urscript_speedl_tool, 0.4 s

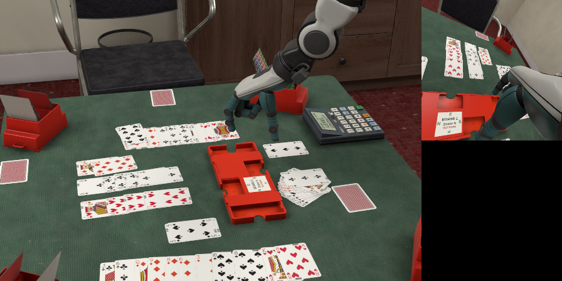R 79 629 1126, -1 100 0, -93 0 37, 50, tips 15 2 127, 15 89 124, 6 44 74, -10 40 66. Camera 735, 0 50 87, 100 0 0

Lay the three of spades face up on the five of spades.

speedl(in_tool([-0.113, -0.048, 0.012, -0.04, 0.00, -0.69]), a=5)
rq_move(130)
set_thumb([0.000, 0.002, -0.002])
set_index([0.000, 0.000, 0.000])
set_middle([0.000, 0.000, 0.000])
set_ring([0.000, 0.000, 0.000])
